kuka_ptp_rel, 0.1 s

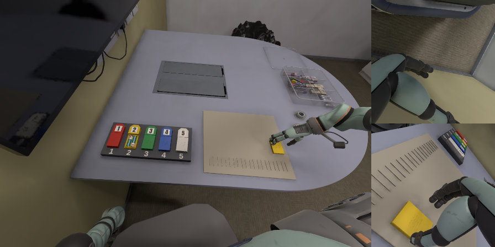R joints 4 105 -45 89 -31 61 42, 301 -516 799, 1 3 -100, 36 93 3, 54, tips 13 6 104, 18 73 106, 4 73 106. L joints 24 1 -1 11 11 -89 1, 109 304 469, -80 60 -5, 8 19 98, 81, tips 13 10 103, 18 -89 104, 3 -90 105. Torso joints 214. Base. Head -17 46. Camera 150 -26 1326, 54 -20 -81, -29 -96 5

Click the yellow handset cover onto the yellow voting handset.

R: PTP_REL {A1 0.11, A2 -0.65, A3 -0.09, A4 -0.30, A5 -0.44, A6 -0.20, A7 0.13}
R: GRIP(54.2)
